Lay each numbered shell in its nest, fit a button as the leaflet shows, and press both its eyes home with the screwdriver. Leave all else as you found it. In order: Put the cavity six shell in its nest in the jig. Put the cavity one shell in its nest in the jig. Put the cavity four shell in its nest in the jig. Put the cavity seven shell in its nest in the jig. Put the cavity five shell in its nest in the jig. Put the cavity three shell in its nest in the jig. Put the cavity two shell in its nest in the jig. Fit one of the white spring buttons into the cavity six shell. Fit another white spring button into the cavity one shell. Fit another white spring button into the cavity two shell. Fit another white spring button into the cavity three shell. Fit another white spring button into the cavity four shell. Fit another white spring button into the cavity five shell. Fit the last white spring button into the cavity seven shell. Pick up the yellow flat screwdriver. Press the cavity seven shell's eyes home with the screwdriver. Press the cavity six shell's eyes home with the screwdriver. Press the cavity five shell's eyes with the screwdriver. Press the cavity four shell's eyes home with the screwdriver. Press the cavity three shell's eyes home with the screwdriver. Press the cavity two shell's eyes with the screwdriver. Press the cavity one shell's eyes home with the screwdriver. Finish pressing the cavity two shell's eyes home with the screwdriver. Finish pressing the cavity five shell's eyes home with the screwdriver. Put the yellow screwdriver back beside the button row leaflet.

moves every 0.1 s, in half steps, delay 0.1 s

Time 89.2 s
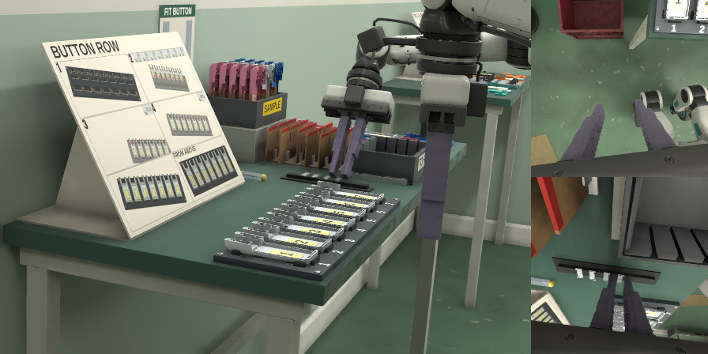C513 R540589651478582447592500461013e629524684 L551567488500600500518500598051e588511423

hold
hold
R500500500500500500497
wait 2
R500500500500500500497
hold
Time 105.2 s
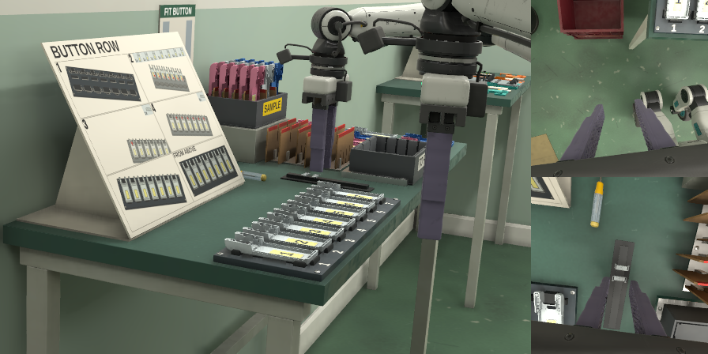C513 R532588657500600500539500592033e605514672 L551567488500600500518500598051e588511423

hold
R500504500
R500510500
R500514500
R498514499
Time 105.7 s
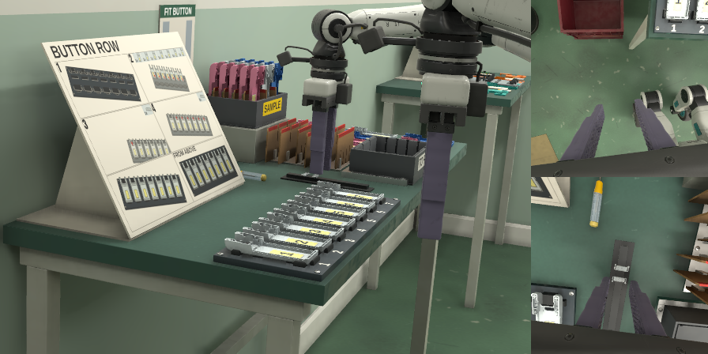C513 R532590657500600500539500592033e605515672 L551567488500600500518500598051e588511423

R498510499
R500506500
hold
hold
R500500500500500500497
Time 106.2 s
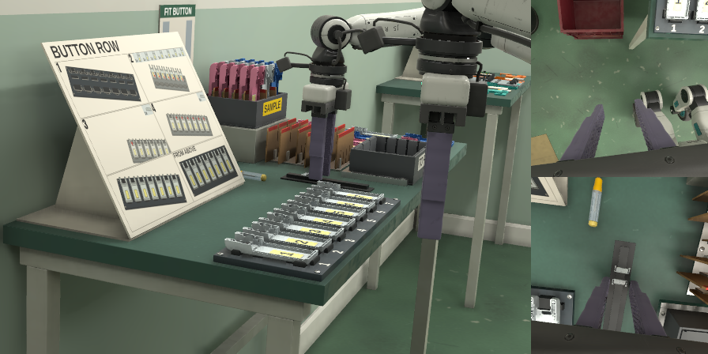C513 R532591657500600500539500592033e605516672 L551567488500600500518500598051e588511423

R500500500500500500496
hold
hold
R500500500500500500497
hold
R500500500500500500497
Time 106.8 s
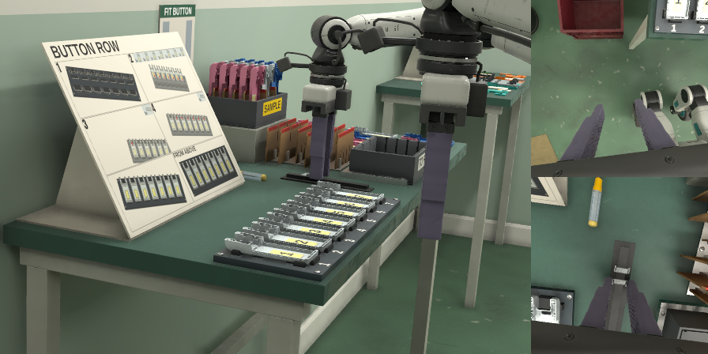C513 R532591657500600500539500592026e605516672 L551567488500600500518500598051e588511423

hold
hold
hold
R503498499500500500490
R503498499500500500490
R505498498500500500490
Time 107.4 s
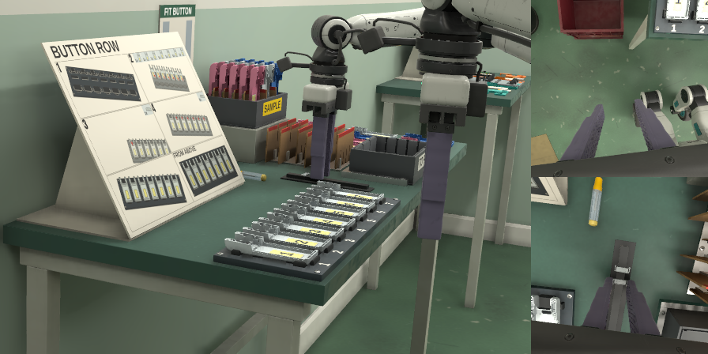C513 R532591657500600500539500592024e605516672 L551567488500600500518500598051e588511423

R507500498
hold
R501502498500500500510
R501502498500500500507
hold
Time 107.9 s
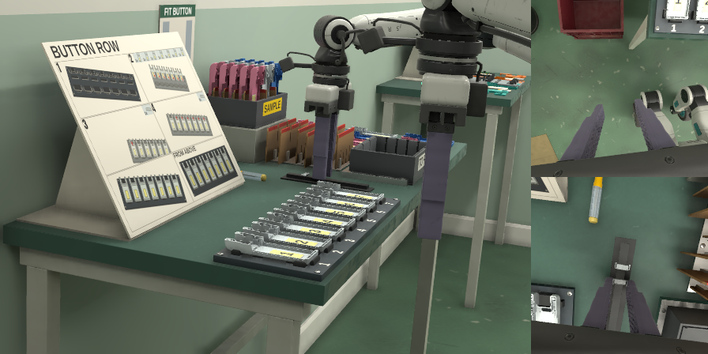C513 R533591656500600500539500592023e606516673 L551567488500600500518500598051e588511423

hold
hold
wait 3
R500486500
R500474500498504499500
R500464500491520497500
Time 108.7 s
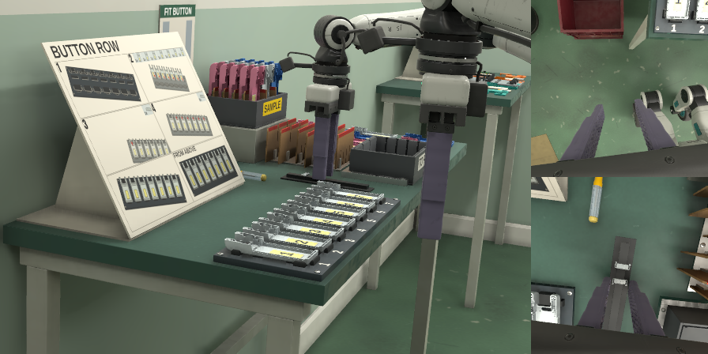C513 R533590657500600500539500592030e606515673 L551567488500600500518500598051e588511423

R501462498483538494483
R501476496480550491500
R501494496478556490500
R499502496476558490500
R499500497476558490500
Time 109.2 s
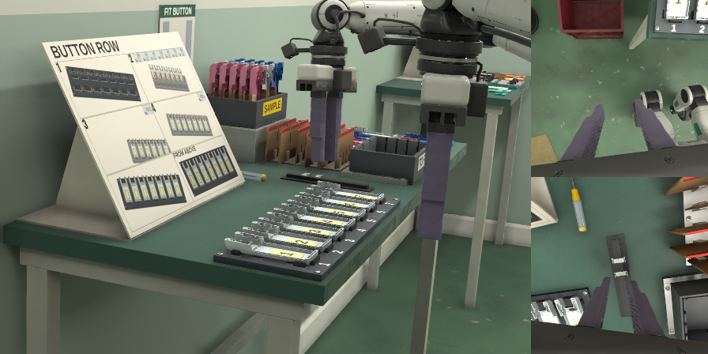C513 R533584656503598482573510567030e606516673 L551567488500600500518500598051e588511423

R499500497475556491500e511510510
R498500499475556491500
R496500499475558491500
R496500499476558490500
R496500499476556490500
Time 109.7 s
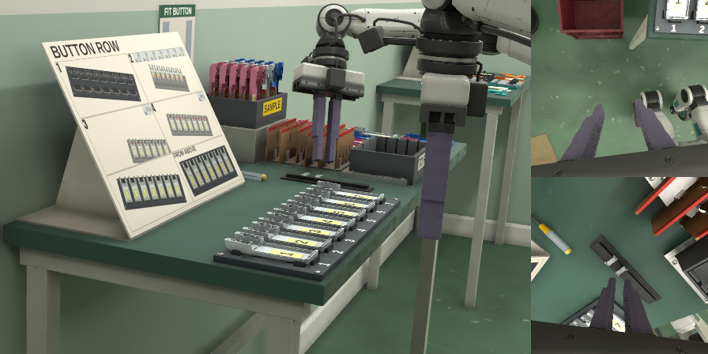C513 R532584655496591460598512516013e611520677 L551567488500600500518500598051e588511423

R494500500477556492500
R496504501479554493500e538508518
R496508501479548493500
R496512501485534495500
R497514501492518497500
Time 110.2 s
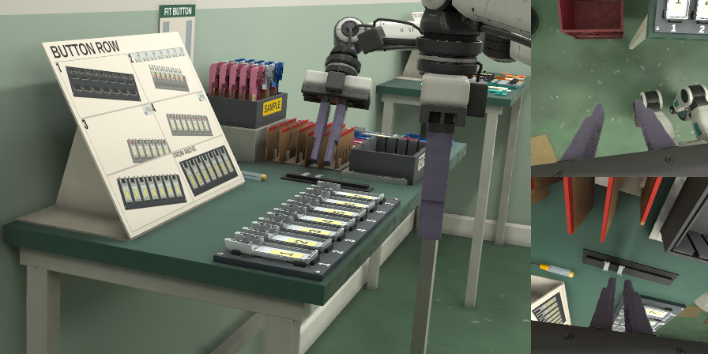C513 R531585655480583448594502466013e620523681 L551567488500600500518500598051e588511423

R500510500
R502504501500502500500
hold
hold
R498504499500498500500
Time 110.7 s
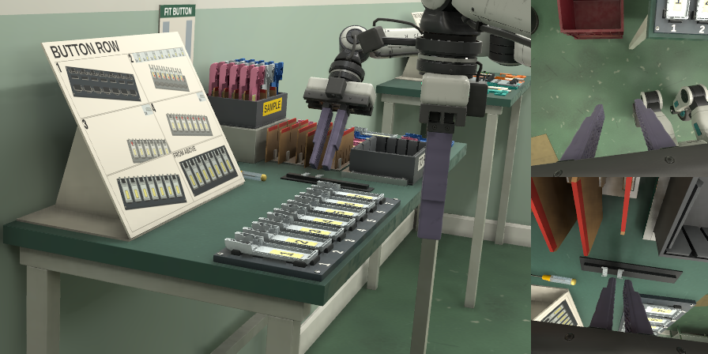C513 R531586655477582447592500461013e621524681 L551567488500600500518500598051e588511423

R498510499500496500500
R497512501
R497512501
R500508500
R500506500
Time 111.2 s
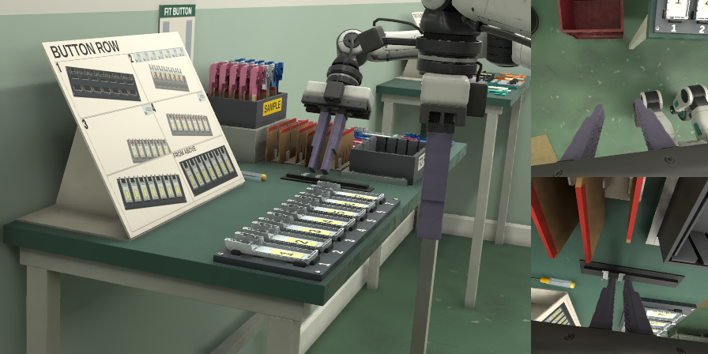C513 R531589656478582447593500462013e619524681 L551567488500600500518500598051e588511423

hold
hold
hold
R501500498500500500497
R501500498500500500496
hold
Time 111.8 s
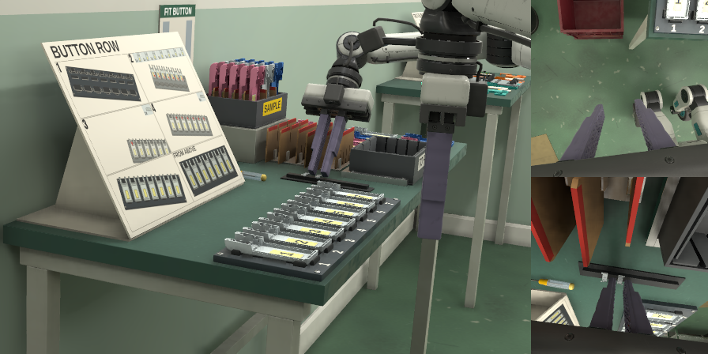C513 R531590655478582447593500462013e619525681 L551567488500600500518500598051e588511423

hold
R499500502500500500497
hold
hold
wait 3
R501488498
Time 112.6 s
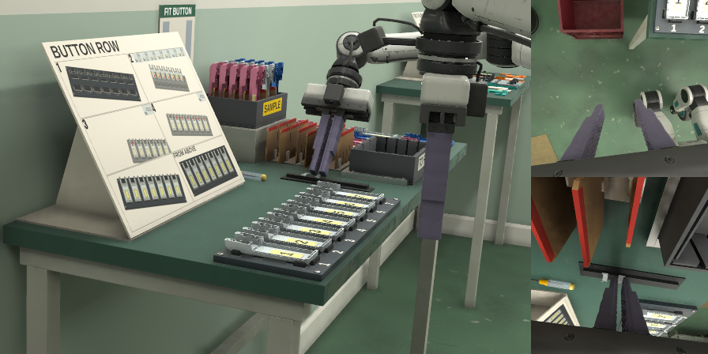C513 R531589656478582447593500462007e619525681 L551567488500600500518500598051e588511423

R500474494
R498458476
R495450454
R491466427500498500500e494476494
R490488408
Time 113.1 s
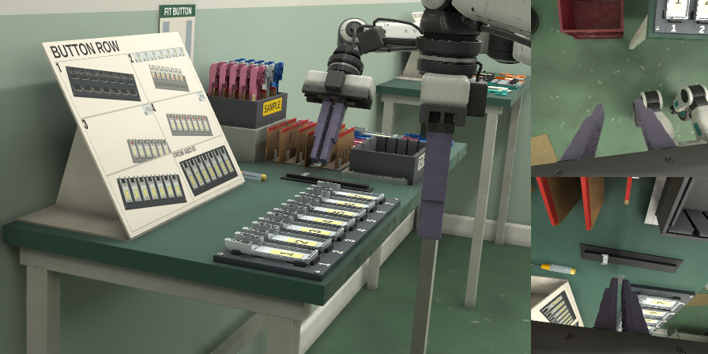C513 R530580648478582447593501462007e619520680 L551567488500600500518500598051e588511423

R489498399
R489498397
R489500397498498499500
R489500399
R489500399e460478475
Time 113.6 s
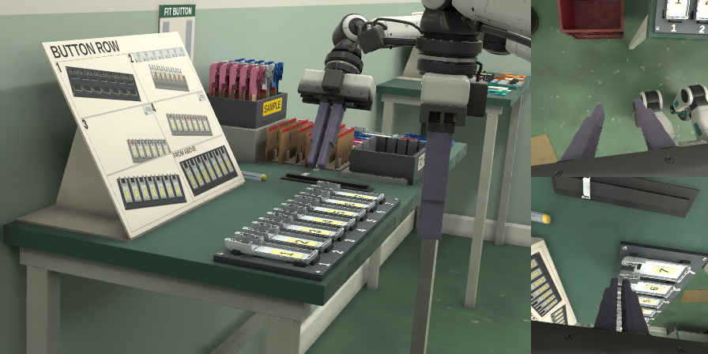C513 R527580620479582447593500464007e611517676 L551567488500600500518500598051e588511423

R489500399
R490504406
R492512419
R495516447
R498518476
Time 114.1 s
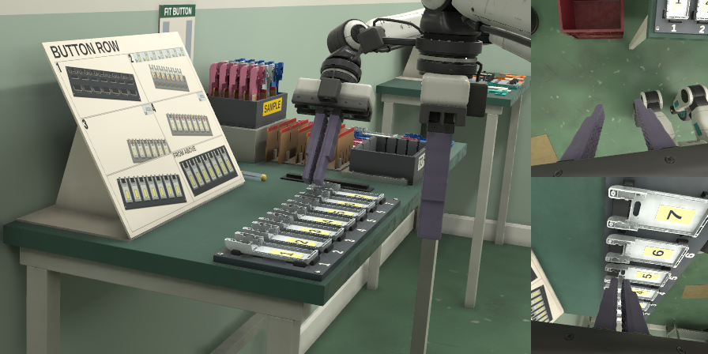C513 R524582595480582447593500464007e601514669 L551567488500600500518500598051e588511423

R498512495
hold
R500500500
hold
hold
R502506501
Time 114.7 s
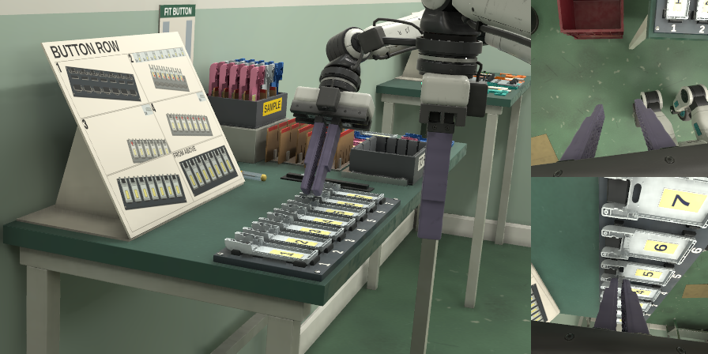C513 R524584594479582446593500464007e600514669 L551567488500600500518500598051e588511423

R502512501
R500516500
R500514500
R500510500
R500506500
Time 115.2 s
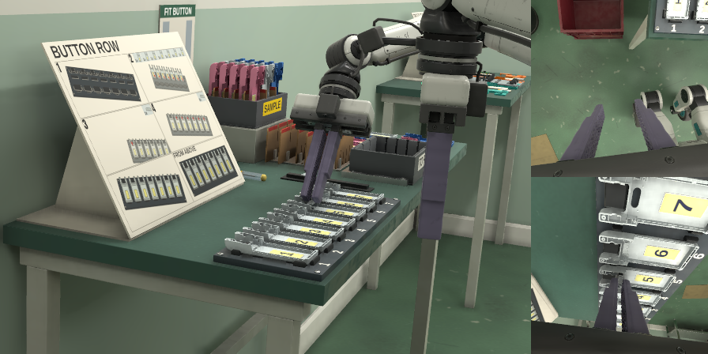C513 R524587594479582446593500464007e600516669 L551567488500600500518500598051e588511423

R500504500
hold
hold
hold
R500500500500498500506
hold
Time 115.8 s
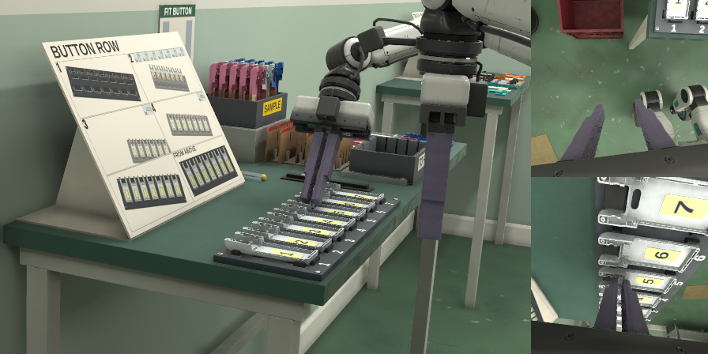C513 R524588594480582446593500464007e600516669 L551567488500600500518500598051e588511423

hold
hold
hold
hold
R500486500
R501474504
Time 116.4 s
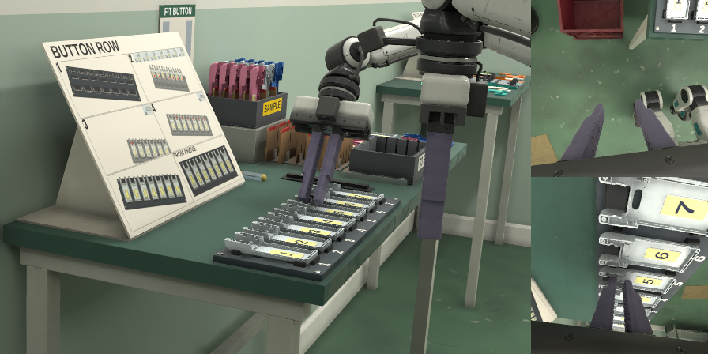C513 R524586594480582446594500465013e600516669 L551567488500600500518500598051e588511423

R500464530500502500500
R501464559e532488517
R502476585500502500500
R503494601
R502502609500502500500
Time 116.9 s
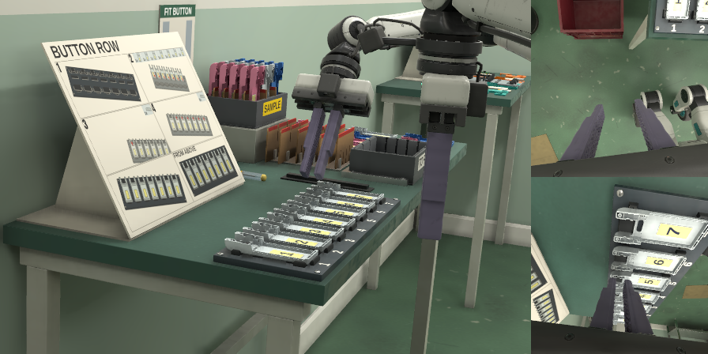C513 R524580611479582446593500463013e608516674 L551567488500600500518500598051e588511423

R502502609
R502500609503502499500
R501500608503504499500e516508510
R501500608e513504506
R502504604500502500500e505508504
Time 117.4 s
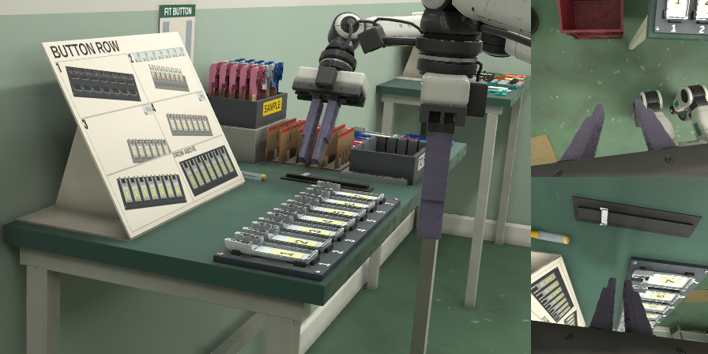C513 R525579641477582447592500461013e615520679 L551567488500600500518500598051e588511423

R502516592500502500500e499512502
R502528575
R501532545503502499500
R500526517
R499514502
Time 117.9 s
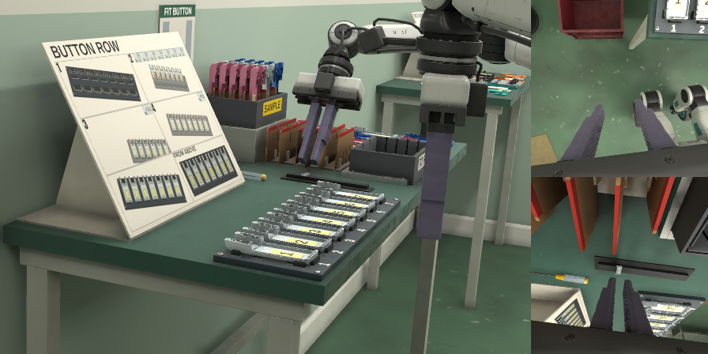C513 R526586658477582447591500460013e614523679 L551567488500600500518500598051e588511423

hold
hold
hold
R497504501
R496510501
R496514499
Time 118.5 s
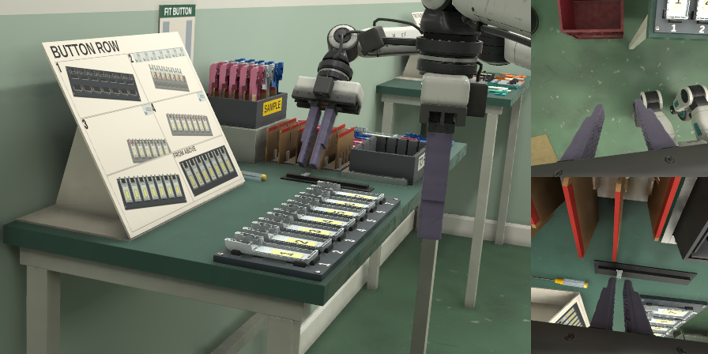C513 R525587658477582448591500459013e614524679 L551567488500600500518500598051e588511423

R496512499
R497508501
R500506500
hold
hold
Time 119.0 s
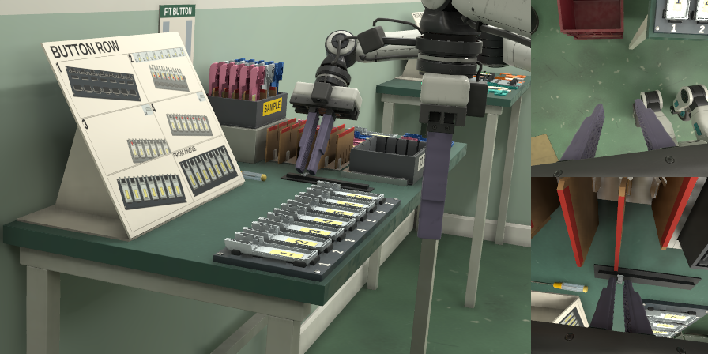C513 R525590658477582448591500459013e613525679 L551567488500600500518500598051e588511423

hold
R500500500499500502497
R500500500499500502496
R500500500
hold
hold
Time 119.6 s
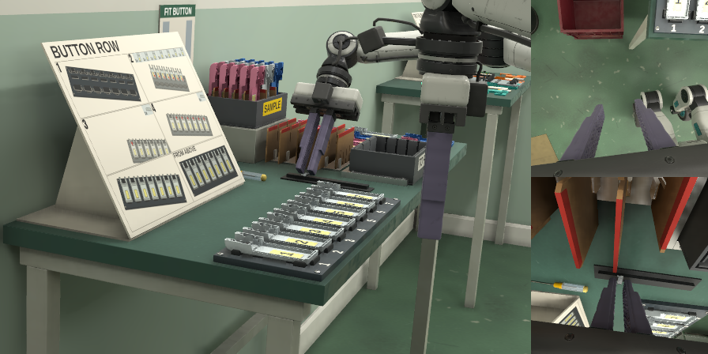C513 R525590658476582448591501459008e614525679 L551567488500600500518500598051e588511423

R500500500501500498497
hold
R500500500500500500500
hold
hold
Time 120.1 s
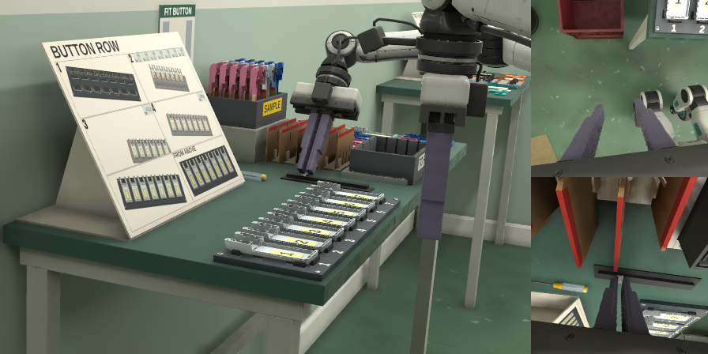C513 R525590658477582448591500459007e614525679 L551567488500600500518500598051e588511423

hold
R500488500
R501472498500504500500
R501458492500522500500
R503456484500542500500
R507468481500554500500
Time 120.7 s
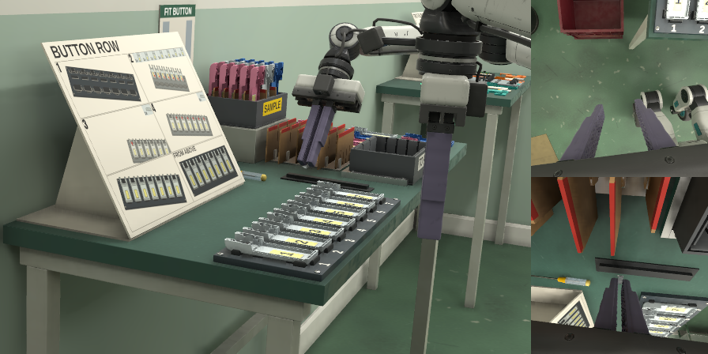C513 R525583657471582451586500449007e621522681 L551567488500600500518500598051e588511423

R509482480500560500500
R508490477500562500500
R509492475498562499500
R509494475498562499500
R508496477498564499500
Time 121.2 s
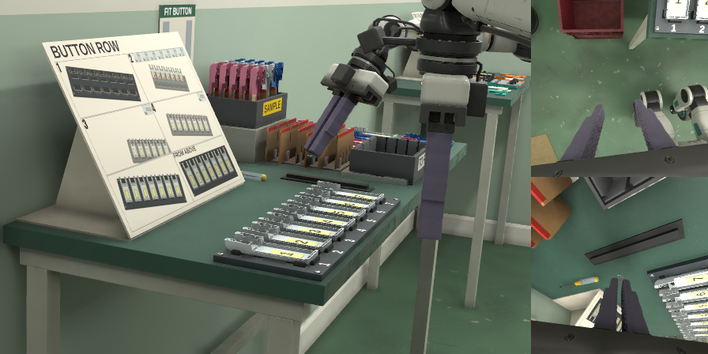C513 R527579651449582475545500411007e635522684 L551567488500600500518500598051e588511423

R507498479498564499500
R507498479500562500500
R507500479500564500500
R507500479500564500500
R507500479500564500500
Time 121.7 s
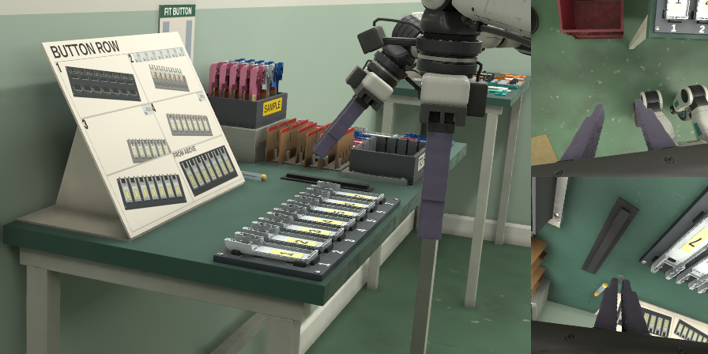C513 R529578645443582508487501401007e627515681 L551567488500600500518500598051e588511423

R507500479498564499500e417452458
R507502479498564499500e412452448
R509500480500564500500e412460442
R510500478500562500500e416468437
R510502478500562500500
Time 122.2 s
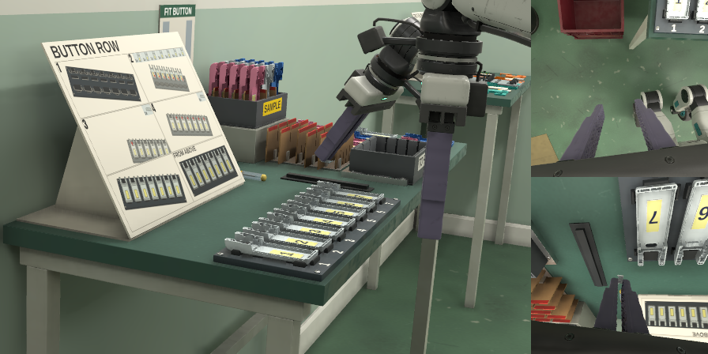C513 R532578639458582539433500426007e604504667 L551567488500600500518500598051e587511423

R508502477500564500500
R508504477500564500500e433488430
R510504478500562500500e443488432
R510504478500562500500e450498436
R510508478500562500500
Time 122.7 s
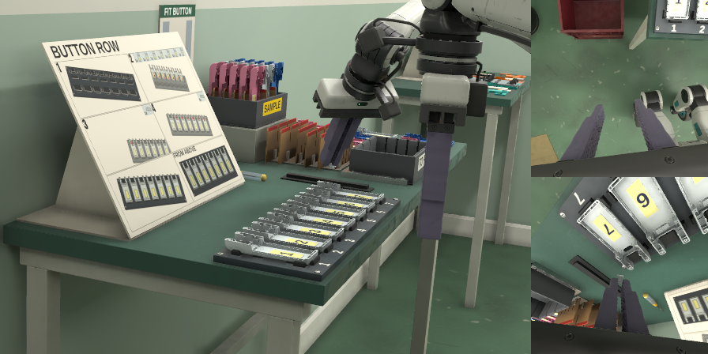C513 R534579633487582556403500477007e586501649 L551567488500600500518500598051e588511423

R508512477500562500500
R508512477500558500500
R507514479500550500500
R505516487499534502500
R503516492499520502500
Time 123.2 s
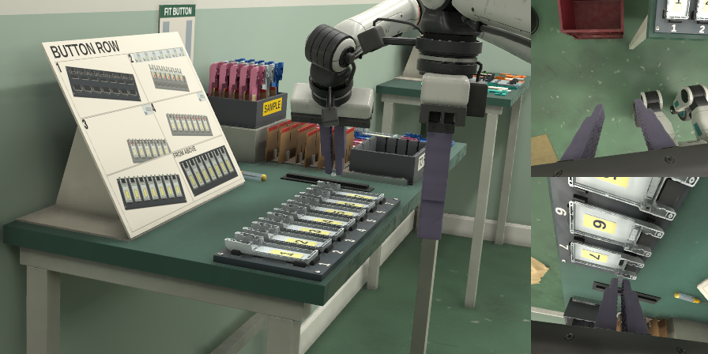C513 R536582627517582555404501530007e578507638 L551567488500600500518500598051e588511423

R501510498
R500504500500502500500
hold
hold
R499506497
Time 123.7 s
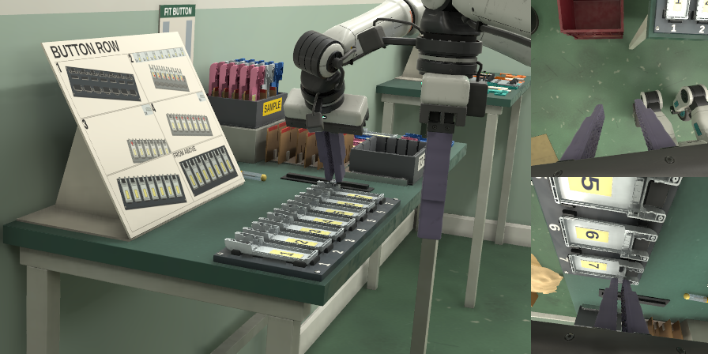C513 R536584626520582553407500536007e577508638 L551567488500600500518500598051e588511423

R499512497
R500514500
R500514500
R500512500
hold
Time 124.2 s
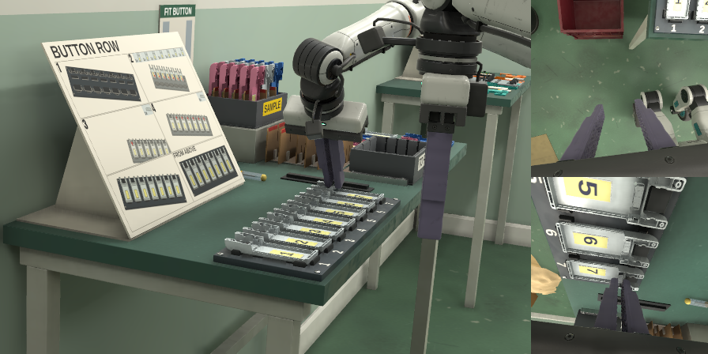C513 R536587626520582553407500535007e576510637 L551567488500600500518500598051e588511423

R500502500
hold
hold
R499500502500500500506
hold
R500500500
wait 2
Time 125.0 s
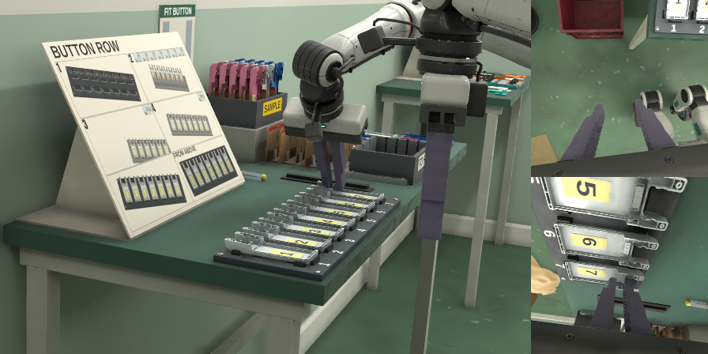C513 R536587626520582553407500535013e576510638 L551567488500600500518500598051e588511423

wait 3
R500488500
R497476503500496500500
R481470517502482501500
R465470532506464502500
R453482543508450503500
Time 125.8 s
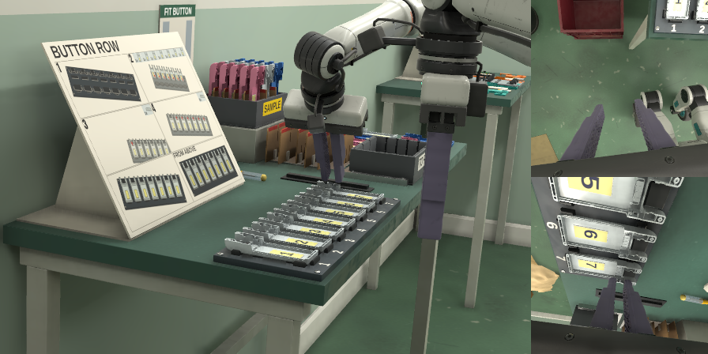C513 R533582628514582556403499526013e578507639 L551567488500600500518500598051e588511423

R448494547508444503514
R446500547508442503500
R444500544508442503500
R444500544505442504500e534488543
R445500542505442504500e538492549
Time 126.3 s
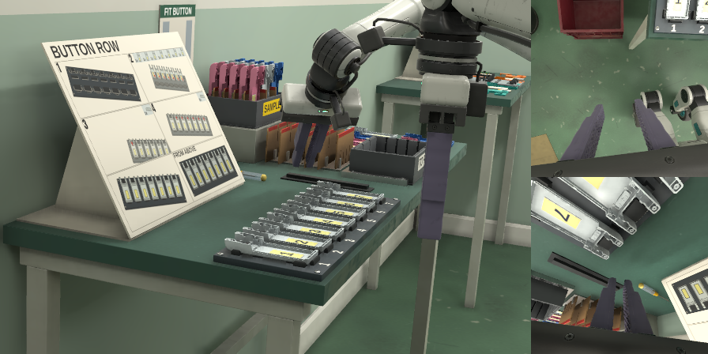C513 R519581641481577560404497473027e585504649 L551567488500600500518500598051e588511423

R448498541507442505500
R448500541508442503500e546520563
R446500540508442503500e549532566
R448502539505444504500e551532560
R452508534505446504500e549540555
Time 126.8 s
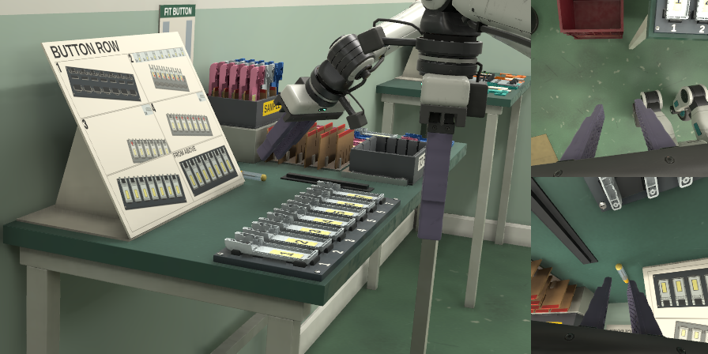C513 R504581652449573545432498426027e598509665 L551567488500600500518500598051e588511423

R460514530505452504500e540540544
R474520521503468503500e525526526
R488520511502486501500e509518511
R495512502502496501500e502512505
Re500502500
